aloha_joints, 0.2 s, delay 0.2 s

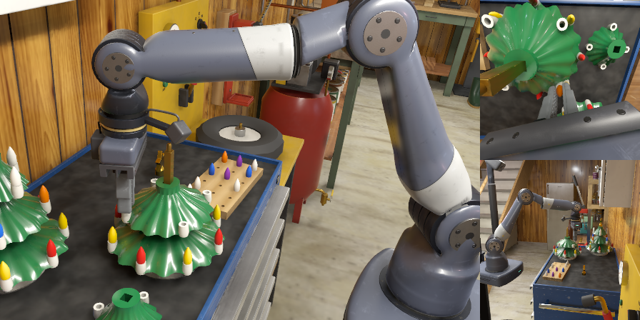R joints -34 40 57 0 83 4, 508 303 127, 0 0 -100, -50 86 0, 12. Torso joints 525. Base. Camera 89 762 529, 40 -79 -46, -87 -49 9
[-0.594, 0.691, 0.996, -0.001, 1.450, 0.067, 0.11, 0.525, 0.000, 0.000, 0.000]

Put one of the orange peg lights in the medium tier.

[-0.595, 0.690, 0.995, -0.002, 1.454, 0.068, 0.25, 0.524, 0.000, 0.000, 0.000]
